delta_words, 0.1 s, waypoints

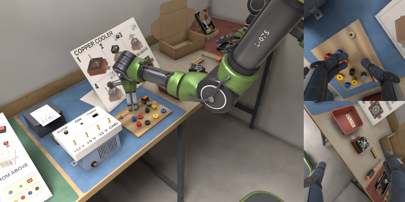R 282 518 923, -44 81 39, -21 -51 83, 126, tips 0 -75 146, 12 74 147, -12 74 147. L -124 642 779, 0 100 -4, -16 4 99, 29, tips 0 24 146, 12 -22 147, -12 -22 146. Base. Camera 703, -4 63 78, 100 7 0

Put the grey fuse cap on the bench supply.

R right 0 tipaway 0i500500500m500500500 L right 41 up 5 away 32 cw 14 open 1t500500500i500499500m500500500 B499500500
